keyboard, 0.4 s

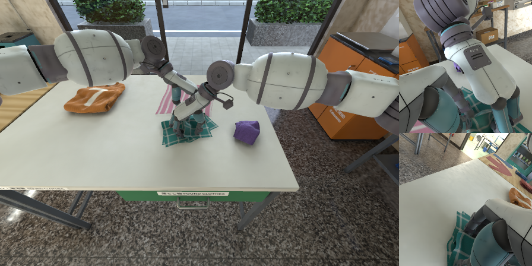R -42 451 411, 0 100 0, -99 0 -12, 42, tips 22 27 153, 30 89 154, 6 89 154. L -51 415 477, 1 95 -31, -100 1 0, 0, tips 19 -47 152, 31 -61 154, 6 -54 151. Base. Head 0 48. Camera 1271, 0 74 67, 100 0 0

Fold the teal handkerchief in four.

R> r6
